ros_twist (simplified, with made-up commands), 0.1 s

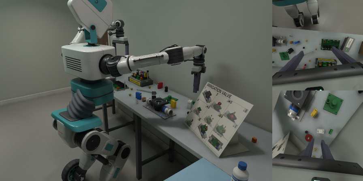R 510 -487 147, 0 0 -100, 98 19 0, 31. L 421 129 291, 0 0 -100, 0 100 0, 128. Base. Camera -624 -1027 616, 67 64 -36, 68 -73 -2

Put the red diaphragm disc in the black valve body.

right_twist: {linear: {x: 0.000, y: -0.002, z: -0.005}, angular: {x: -0.02, y: 0.03, z: -1.76}}
right_gripper: {position: 0.031}
left_twist: {linear: {x: 0.000, y: 0.000, z: 0.000}, angular: {x: 0.00, y: 0.00, z: 0.00}}
left_gripper: {position: 0.128}
cmd_vel: {linear: {x: 0.000, y: 0.000}, angular: {z: 0.00}}
